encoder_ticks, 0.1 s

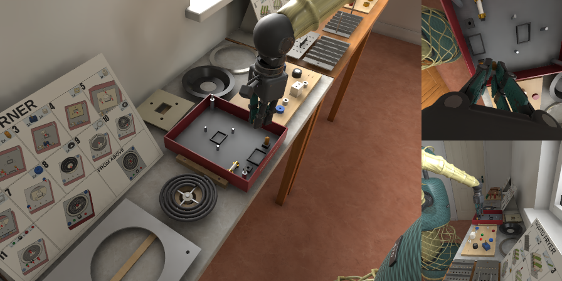R joints 145 40 40 126 -60 -63 1, 574 -173 102, 0 -1 -100, 87 -50 0, 11. Torso joints 465. Camera 355 396 664, 37 -57 -74, -83 -56 1
3694,2499,2504,3481,1367,1328,2055,11,465

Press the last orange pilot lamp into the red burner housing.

3678,2479,2535,3488,1369,1335,1989,7,465
